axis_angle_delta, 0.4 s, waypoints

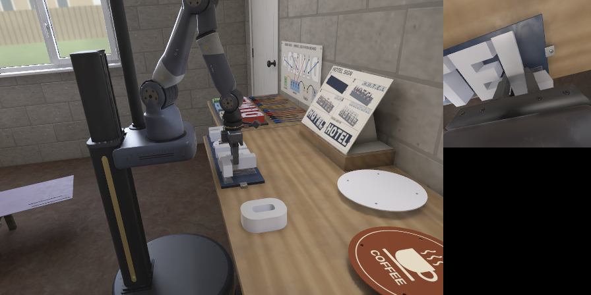R 310 -141 73, -1 0 -100, 0 -100 0, 31. Base. Camera 151 -1136 540, 10 92 -38, 99 -14 -7

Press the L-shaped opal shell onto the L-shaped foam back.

position: -0.2 0.0 -1.3; rotation: -0.39 -0.45 0.80 0.4; gripper: 1.4
